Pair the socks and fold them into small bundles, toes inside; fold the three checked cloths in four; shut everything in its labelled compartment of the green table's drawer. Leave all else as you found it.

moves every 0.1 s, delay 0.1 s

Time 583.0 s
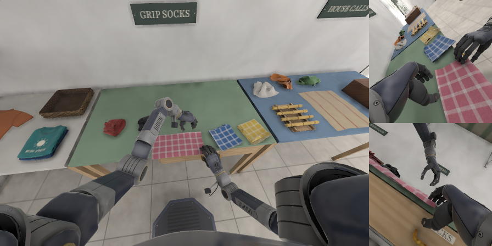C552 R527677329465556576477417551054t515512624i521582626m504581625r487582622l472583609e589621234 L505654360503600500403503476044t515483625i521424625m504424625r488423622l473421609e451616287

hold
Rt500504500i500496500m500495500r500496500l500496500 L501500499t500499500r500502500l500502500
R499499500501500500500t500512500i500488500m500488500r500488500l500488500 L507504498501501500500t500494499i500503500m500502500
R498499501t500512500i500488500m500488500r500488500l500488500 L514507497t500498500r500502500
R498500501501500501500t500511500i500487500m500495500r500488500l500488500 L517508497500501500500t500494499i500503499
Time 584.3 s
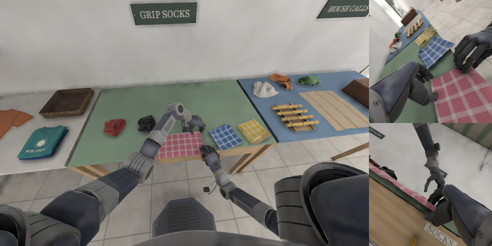C552 R526675331465551578479414547023t516531623i521569625m504570625r487567622l473567609e587622235 L519662359503600500402503480039t515480624i521426625m504426625r488425622l473423609e457614288

R498497500493500497500m500496501 L506505498
R498497500493500497500m500496501 L505505499
R498496500494499497500t500499501m500495500 L504504499
R499496501494499497500t501509498i499494499m500497499r500499500l500499500 L503504499
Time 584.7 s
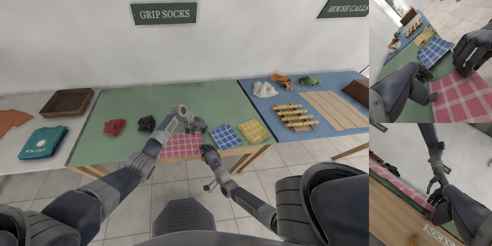C552 R526674332467560573476420555023t515530624i521570625m504568626r487564622l473566609e589620232 L522664358503600500402503480039t515480624i521426625m504426625r488425622l473423609e459613288

R499496500494500497500t500500501i500497500m500497499l500500499 L502504499
R499497499i500496500l500501500 L501501499
R499498499i500497501m500498500l500501500
R499499499500500500500t501508497i500497499m500498499r500497500l500497500
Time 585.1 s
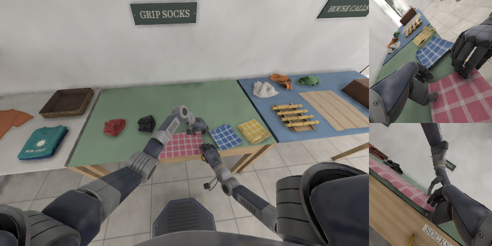C552 R526673332469567568472425561019t515532624i521566625m504565625r487564622l473566609e590619229 L523666358503600500402503480039t515480624i521426625m504426625r488425622l473423609e460613288

Rt502516495i500494498m500495499r500496500l500495500
Rt501512496m500496499
Rt500502500i500499500m500498500
L499500499
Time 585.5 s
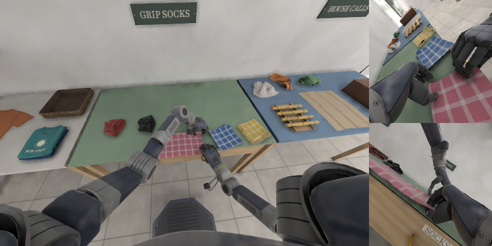C552 R526673331469567568472425561007t516540622i521562624m504563625r487560622l472562609e590619229 L523666358503600500402503480039t515480624i521426625m504426625r488425622l473423609e460613288

Rt499498501i500502501
Rt499497501r500499500 L499499499
Rt499497501l500499500
Rt499497501i500501500m500499500
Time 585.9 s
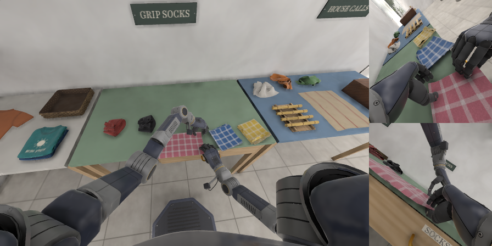C552 R526673332469567568473425561010t516538623i521563625m504563625r487559621l472561609e590619229 L523666358503600500402503480039t515480624i521426625m504426625r488425622l473423609e460613288

hold
L499500499
R499498499503499501500t500499500i500501500 L499503499
R499496499506499503500t500499500 L499505499
R500495499507499504500 L500505499
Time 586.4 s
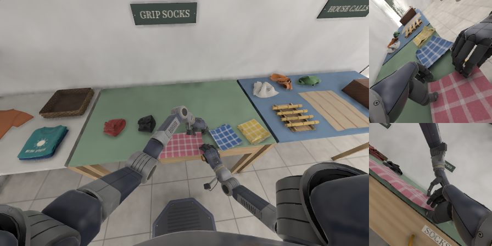C552 R526672332468564570473423558013t515536624i521564625m504562625r487559621l472560609e590619230 L523667358503600500402503480039t515480624i521426625m504426625r488425622l473423609e460613288

R499494498507498503500t500496500i500499500m500501500r500502500l500502500 L500505499
R499494498507498503500t500495500r500505500l500505500 L499505499
R499495498506499503500l500505500e502501509 L499504499
R499497499504499502500m500501500e501501507 L499502499
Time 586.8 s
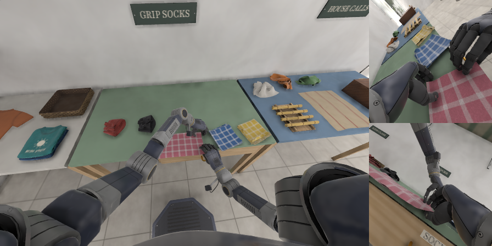C552 R526670331463555575476416549017t515531624i521564625m504563625r487562621l472564609e591619232 L523669358503600500402503480039t515480624i521426625m504426625r488425622l473423609e460613288

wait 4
Lt500501501
hold
R498499499
hold
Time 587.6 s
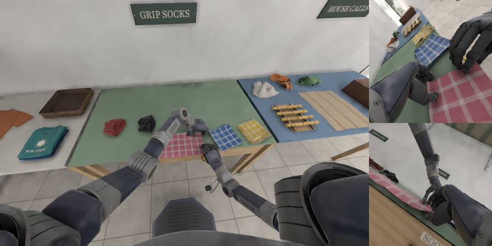C552 R526669331462553576476415547018t515530624i521564625m504563625r487564621l472566609e591619234 L523669358503600500402503480039t515480625i521426625m504426625r488425622l473423609e460613289

hold
R500500499499500500500t500501500m500499500r500498500l500498500 L497501498t500498500i500501500m500502500r500502500l500503500
R500500498499500499500t500504500i500497500m500495500r500495500l500495500 L496501498t500494500i500505500m500505500r500505500l500506500
R501499498499499499500 L496501498m500505500r500505500l500506500
